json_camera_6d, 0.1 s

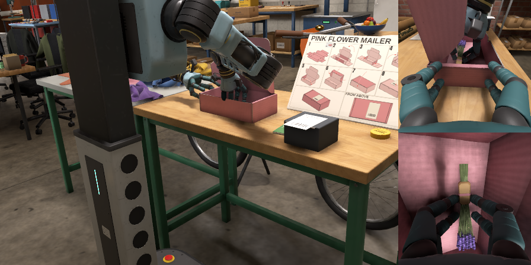R 148 -111 1531, 29 80 53, 66 -57 50, 18, tips 19 -18 129, 19 17 129, -19 20 130, -19 -18 130. L 43 -171 1590, 70 49 -51, -69 30 -66, 80, tips 20 49 131, 19 -48 131, -19 -48 132, -19 48 132. Base. Camera 1282, -7 -93 -35
{"right": {"position": [0.148, -0.111, 1.531], "rotation": [-0.698, -0.201, 0.687, 0.655, -0.567, 0.499], "gripper": 0.018, "thumb": [0.019, -0.018, 0.129], "index": [0.019, 0.017, 0.129], "middle": [-0.019, 0.020, 0.130], "ring": [-0.019, -0.018, 0.130]}, "left": {"position": [0.043, -0.171, 1.590], "rotation": [0.171, -0.817, -0.550, -0.692, 0.298, -0.658], "gripper": 0.080, "thumb": [0.020, 0.049, 0.131], "index": [0.019, -0.048, 0.131], "middle": [-0.019, -0.048, 0.132], "ring": [-0.019, 0.048, 0.132]}, "base": [0.000, 0.000, 0.000]}

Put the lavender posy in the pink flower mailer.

{"right": {"position": [0.149, -0.110, 1.532], "rotation": [-0.698, -0.204, 0.686, 0.656, -0.566, 0.500], "gripper": 0.024, "thumb": [0.019, -0.021, 0.129], "index": [0.019, 0.019, 0.129], "middle": [-0.019, 0.022, 0.130], "ring": [-0.019, -0.023, 0.130]}, "left": {"position": [0.043, -0.168, 1.592], "rotation": [0.177, -0.812, -0.556, -0.692, 0.299, -0.657], "gripper": 0.083, "thumb": [0.019, 0.049, 0.131], "index": [0.019, -0.049, 0.131], "middle": [-0.019, -0.048, 0.132], "ring": [-0.019, 0.048, 0.132]}, "base": [0.000, 0.000, 0.000]}
